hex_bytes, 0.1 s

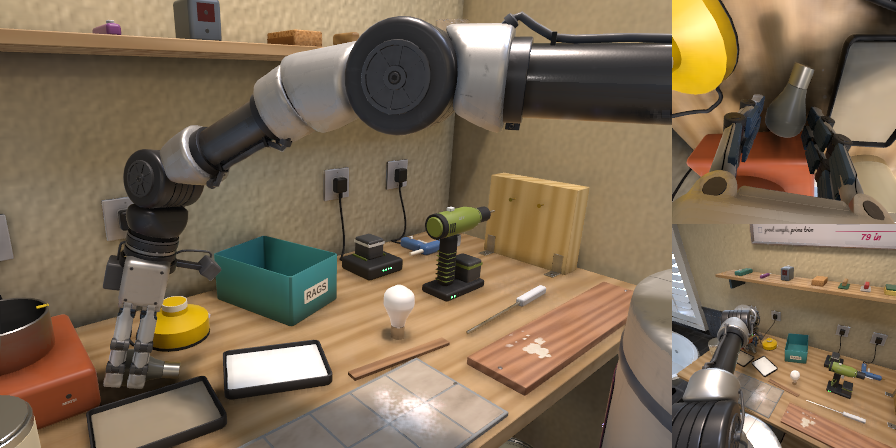R -282 366 566, -27 96 -6, 29 3 -96, 58. Camera 404, 0 29 96, 100 0 0

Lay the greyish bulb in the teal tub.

81880A81D81E7F482E849
